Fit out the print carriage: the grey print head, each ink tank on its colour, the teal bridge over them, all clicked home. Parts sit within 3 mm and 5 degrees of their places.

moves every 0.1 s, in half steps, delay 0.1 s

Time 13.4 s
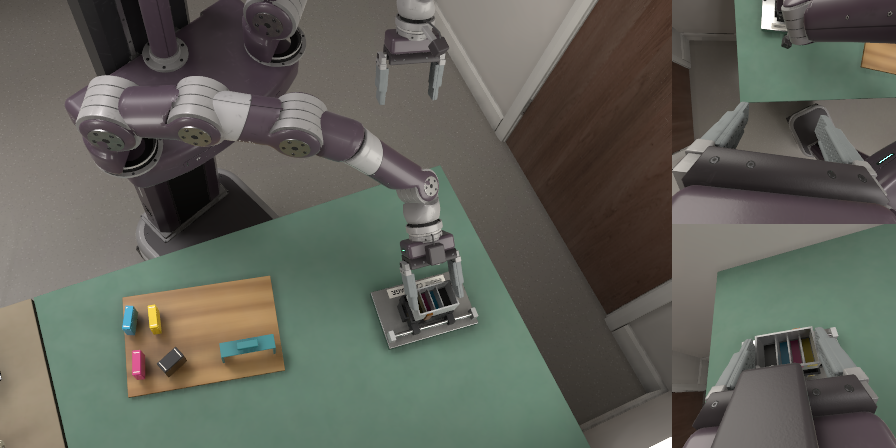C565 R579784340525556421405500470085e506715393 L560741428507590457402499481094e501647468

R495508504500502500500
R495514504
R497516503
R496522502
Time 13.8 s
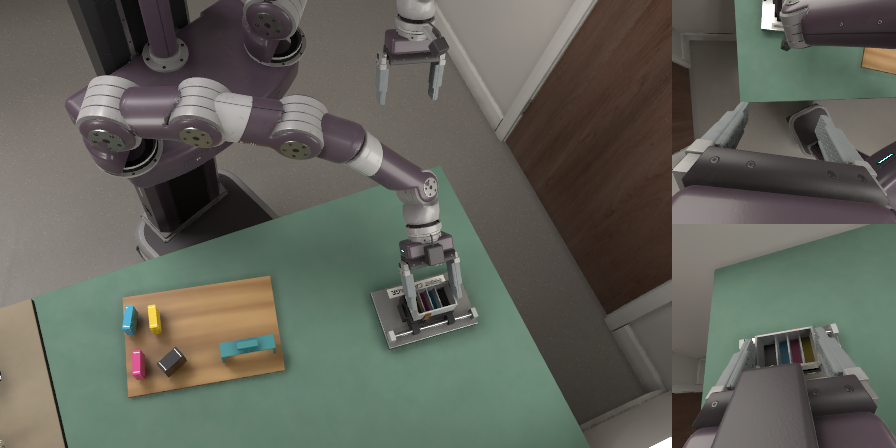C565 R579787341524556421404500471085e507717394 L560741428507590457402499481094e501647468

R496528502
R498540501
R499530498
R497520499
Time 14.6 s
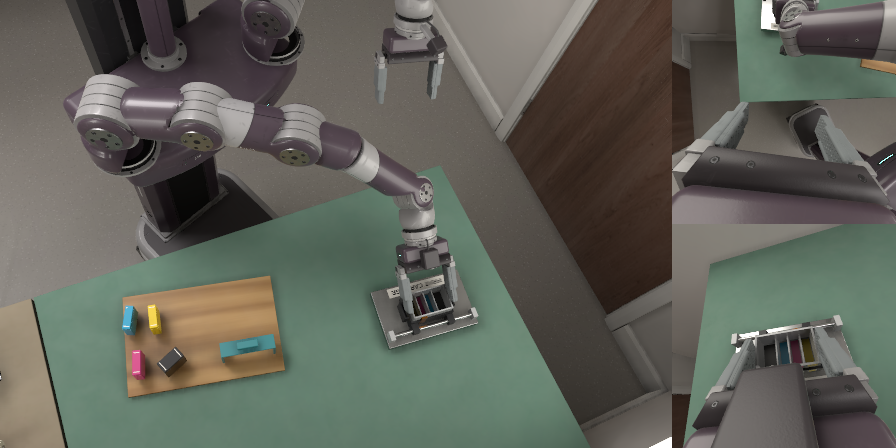C565 R579793341524555420404500471085e507724394 L559741429507590457402499481094e502647468

R497500499
hold
hold
hold
R498502501503500501510
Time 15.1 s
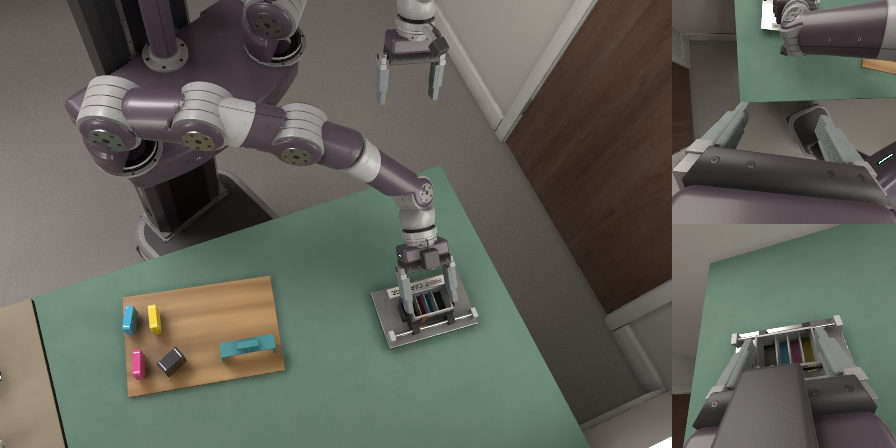C565 R579793341524556420404500471085e507723394 L560741428507590457402499481094e502647468

hold
hold
hold
hold
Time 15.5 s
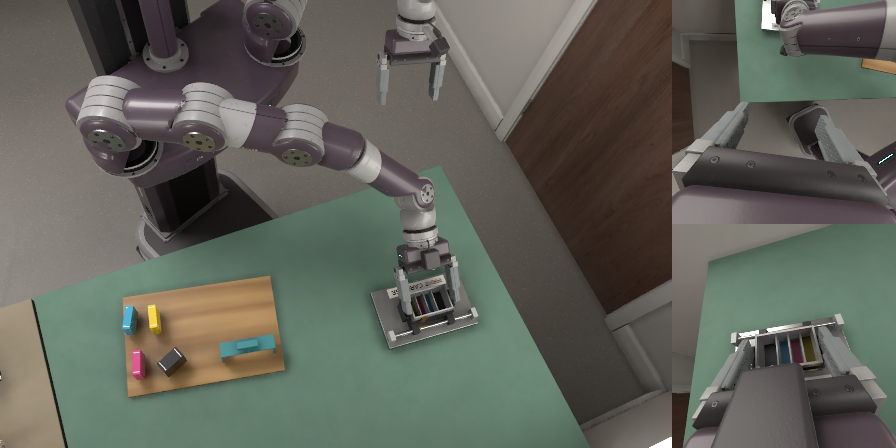C565 R579794341523557421404500471094e507723394 L560741428507590457402498481094e502647468

hold
hold
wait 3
R495496498
hold
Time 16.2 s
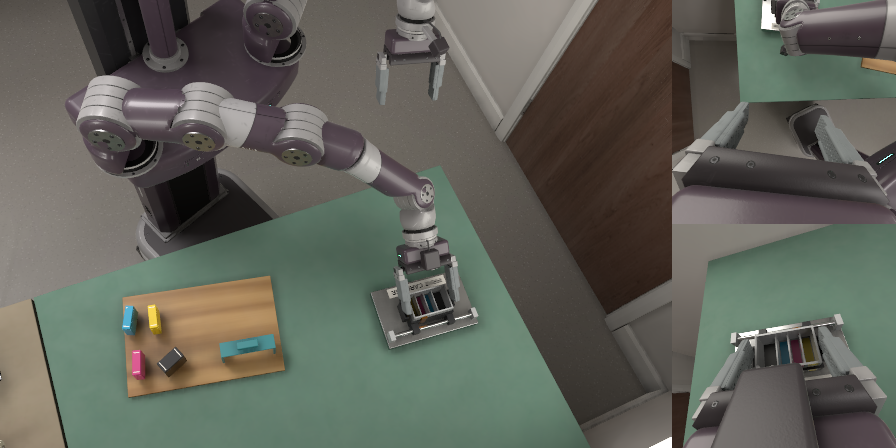C565 R579793341523557421404500471094e507723394 L560741428507590457402499481094e501647468

hold
hold
R496484500
R493466499
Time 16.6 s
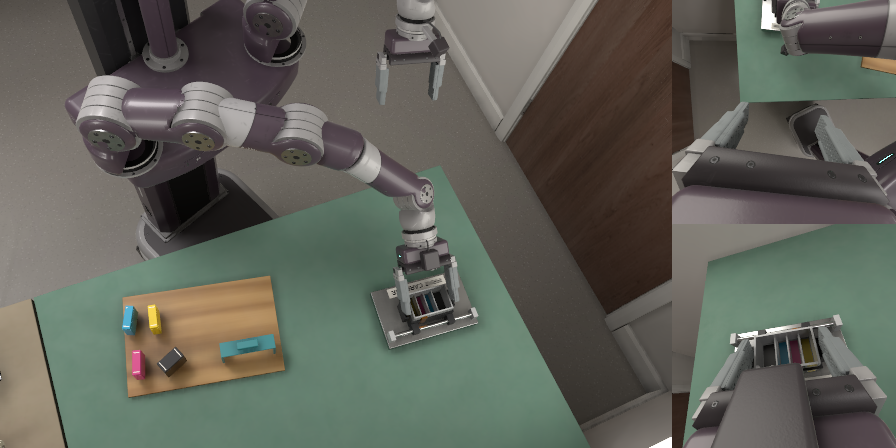C565 R578793341523557421404500471094e507722394 L560741428507590457402499481094e501647468

R471448494500496500500
R446440487500494500495
R421456481502492499500
R406480477503492501496
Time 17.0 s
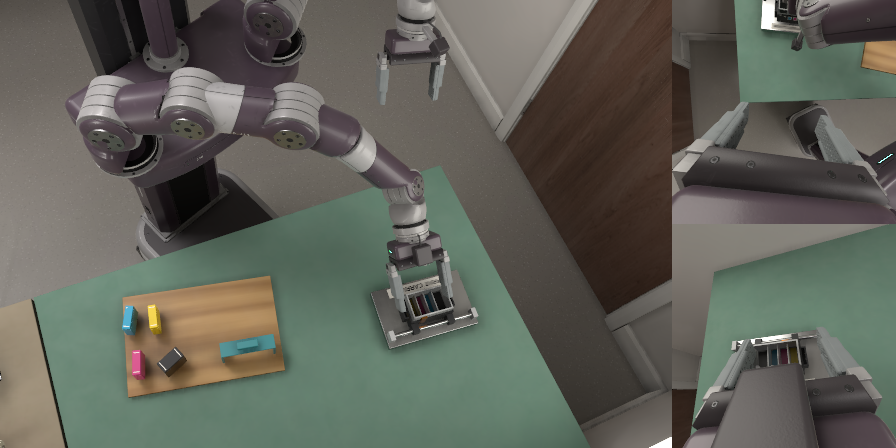C565 R571782339527556422406500467089e504707392 L560741428507590457402498481094e501647468

R399494476503490503500
R396500475503490503497
R396502475503490501500
R397502477501492502497
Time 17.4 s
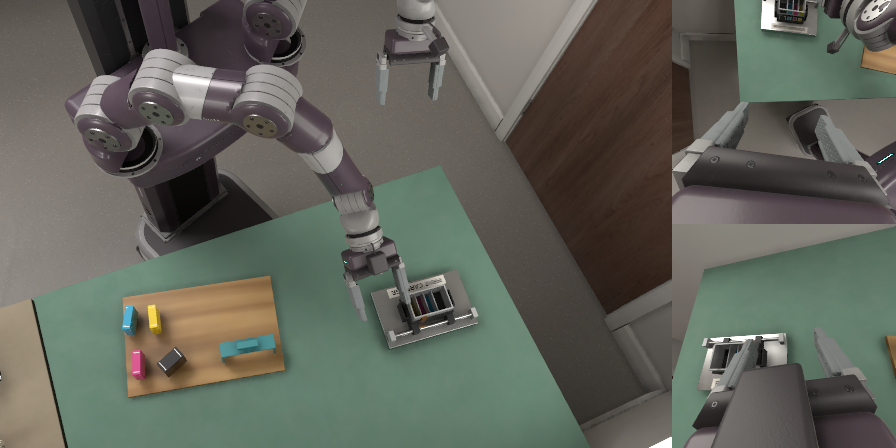C565 R550781334534558426409500459082e494691387 L560741428507590457402498481094e502647468

R397504477502492504500
R398502474503490503496
R398502474503490501500
R397502477501490502497
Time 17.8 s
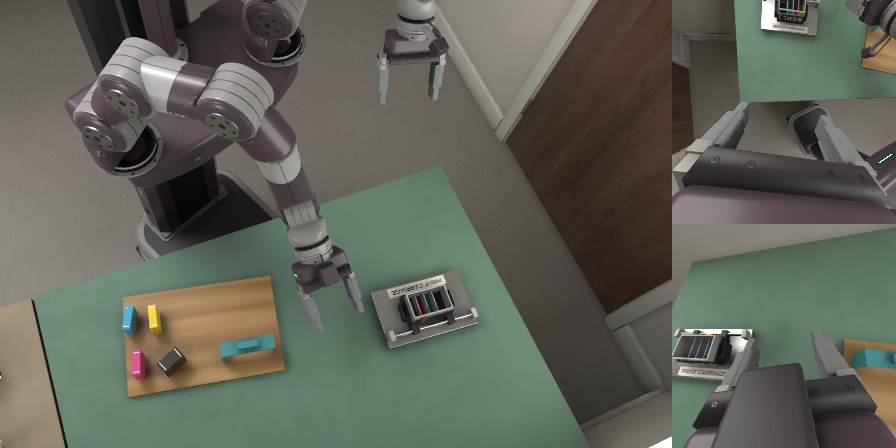C565 R529781328539560430412500452075e483683381 L560741428507590457402498481094e502647468

R399502476501490502500
R399502476503490501497
R400502478503490501500
R401502477501490502496
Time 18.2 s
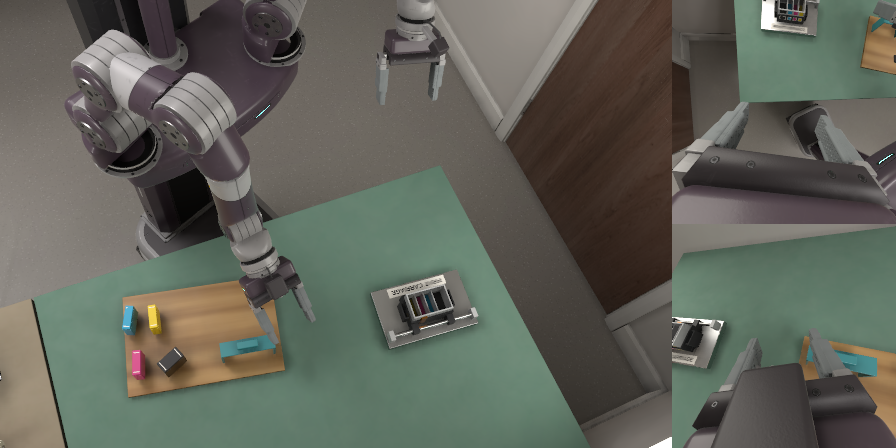C565 R507782323544561434417500444069e470680373 L560741428507590457402498481094e502647468

R403502476501488502500
R404500478501488502497
R402500479501490502500
R402502479501490502497
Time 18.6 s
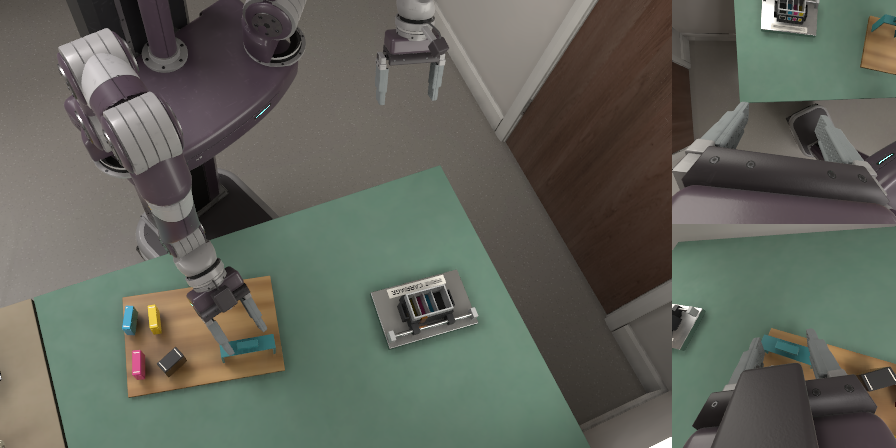C565 R486782318549562439422500437062e454678363 L560741428507590457402498481094e502647468

R404502478503490501500
R403500476503490501497
R405500475501490502500
R413502478501490502500
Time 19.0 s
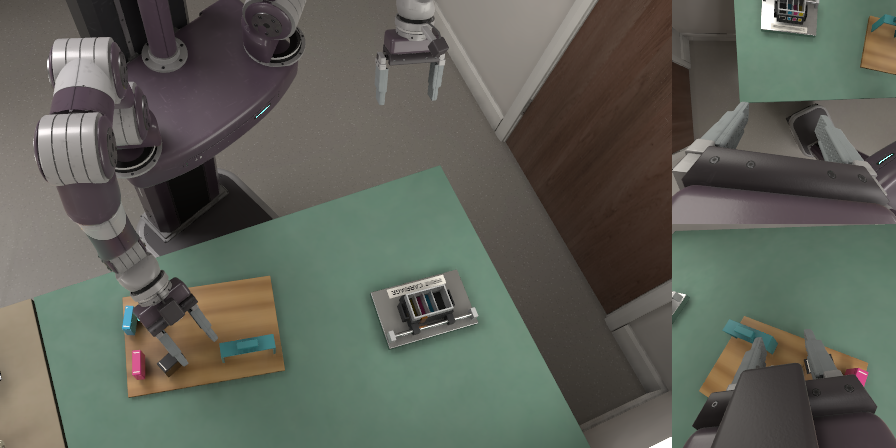C565 R464783313554563444428500431056e434678355 L560741428507590457402498481094e502647468

R441512485501492502500
R471520494
R493514499
hold
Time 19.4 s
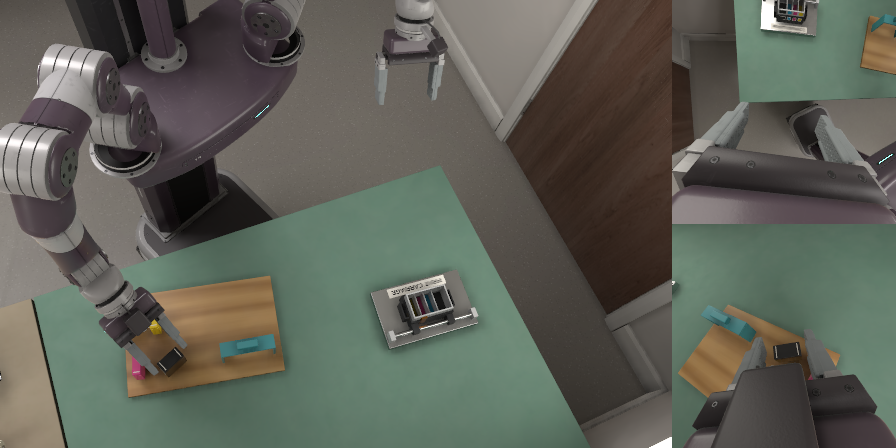C565 R453786310556564447431500427056e422680351 L559741428507590457402499481094e502647468

hold
hold
hold
hold
hold
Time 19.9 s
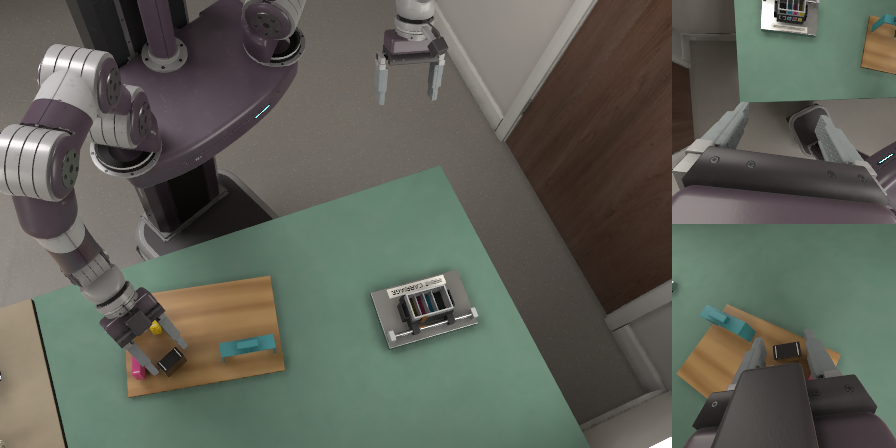C565 R453786310556564447431500428056e422680351 L560741428507590457402499481094e502647468

R503500501
hold
R501498502
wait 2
R499508503
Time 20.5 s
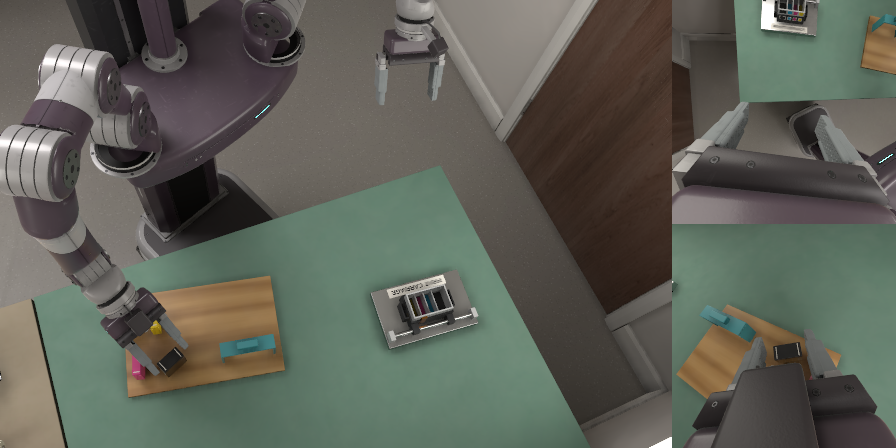C565 R454786310556564447431500428056e422680351 L560741428507590457402499481094e502647468

R499518503
R501528502
R501534502
R498528501
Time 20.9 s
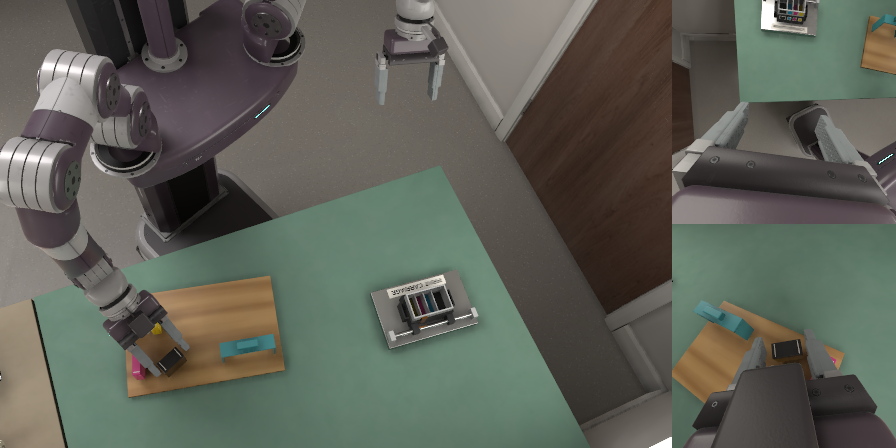C565 R454791310556564447431500427056e422684349 L560741428507590457402499481094e502647468

R498520501
R499510503
R499502503
hold
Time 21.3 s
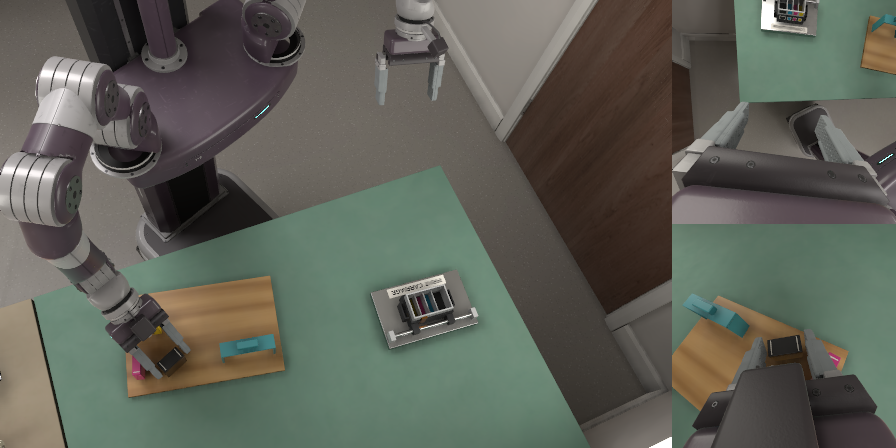C565 R453795310556564447431500427056e421689346 L560741428507590457402499481094e502647468

R501498502500498500460
R501498502500498500460
R499498503500500500460
R498498501499500498490
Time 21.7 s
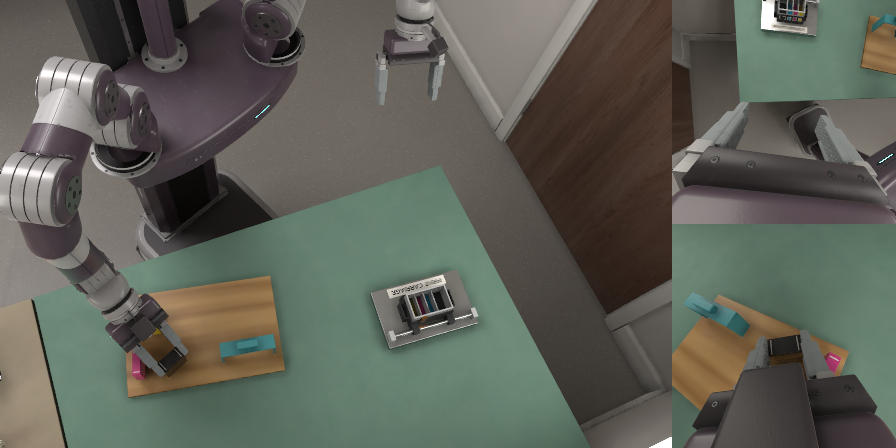C565 R454795310556564448432500427045e421689346 L560741428507590457402499481094e502647468

R500498500497500499490
R501498502498500501490
hold
hold
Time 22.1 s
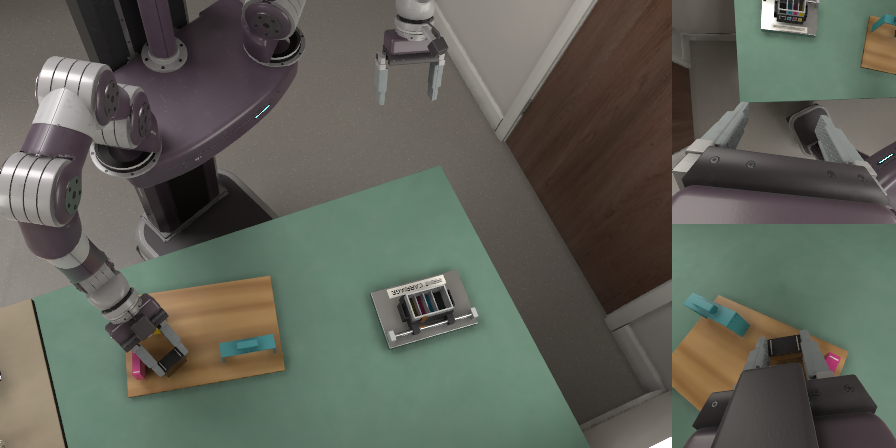C565 R453795310556563447432499427045e421689346 L560741428507590457402499481094e502647468

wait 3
R498484501
R501464502
R511438504500498500500
R523418507500496500500
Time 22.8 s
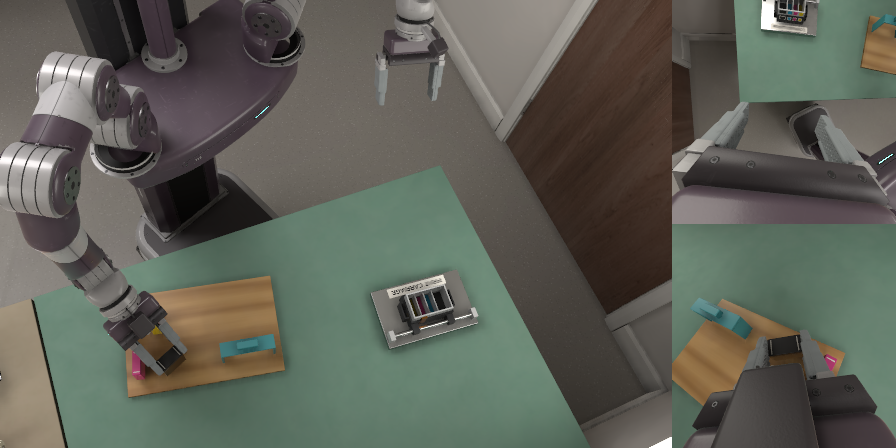C565 R454790310556564447432500427045e421686348 L560741428507590457402499481094e502647468

R546420514500490500500
R571434520499482498500
R588456524499478498500
R597474524502476499500
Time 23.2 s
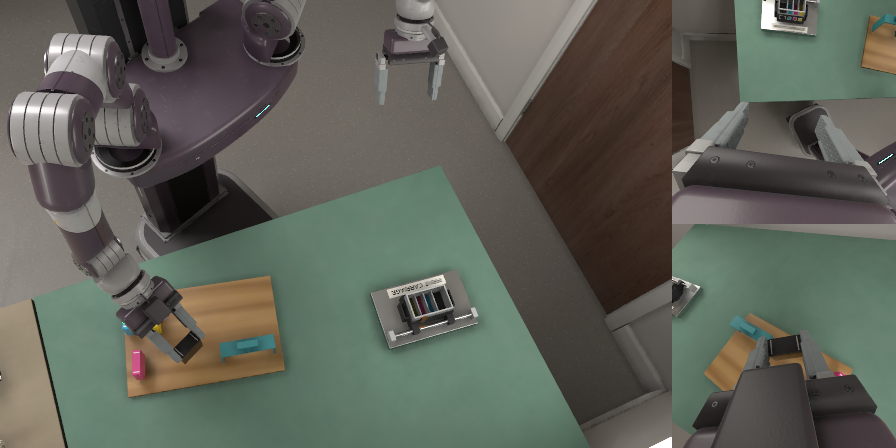C565 R465774314560564452438499421045e428671358 L560741428507590457402499481094e502647468

R600486527502476499500
R601494529499476498500
R601498529499476498500
R603500528499476498500
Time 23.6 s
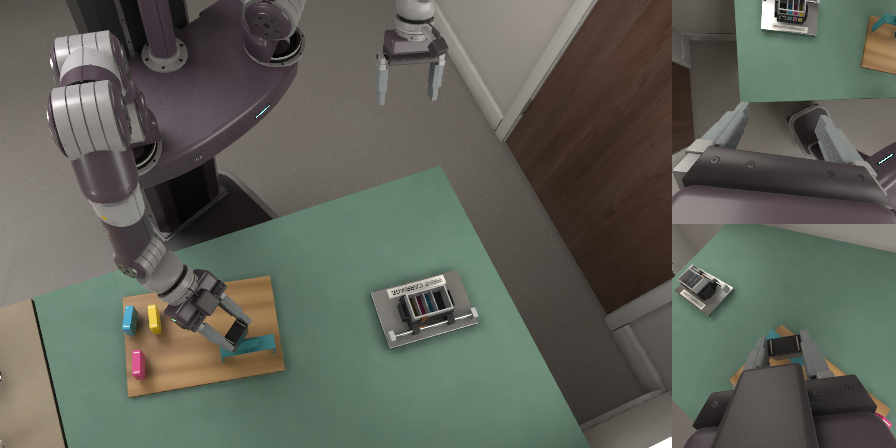C565 R487772319567564463453499412045e440669361 L560741428507590457402499481094e502647468

R601502529499476498500
R602502530500474500500
R601500529500474500500
R599500529499476498500
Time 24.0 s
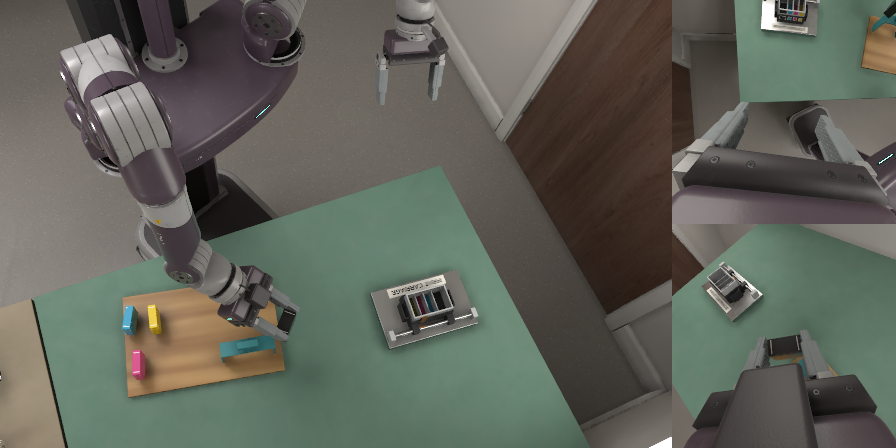C565 R510773325573565476469499405045e452671362 L560741428507590457402499481094e502647468

R599500529501476497500
R601500529502476499500
R601500529500476500500
R598500528499476498500
